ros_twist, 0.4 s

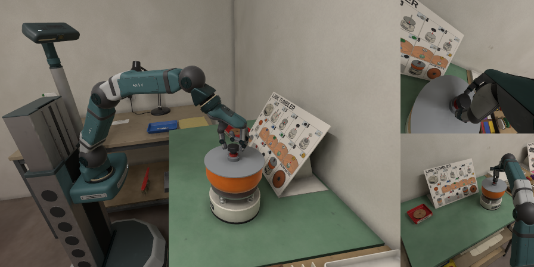R 638 -297 237, 0 0 -100, 88 -48 0, 24, tips 14 19 124, 16 72 126, 7 44 70. Camera 519 -873 575, 3 90 -44, 99 -7 -8

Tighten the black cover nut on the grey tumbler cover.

twist: {linear: {x: 0.000, y: -0.001, z: 0.000}, angular: {x: 0.00, y: 0.00, z: 0.00}}
gripper: {position: 0.006}
thumb: {thumb_x: -0.026, thumb_y: 0.034, thumb_z: 0.000}
index: {index_x: 0.025, index_y: -0.032, index_z: -0.002}
middle: {middle_x: 0.000, middle_y: 0.000, middle_z: 0.000}
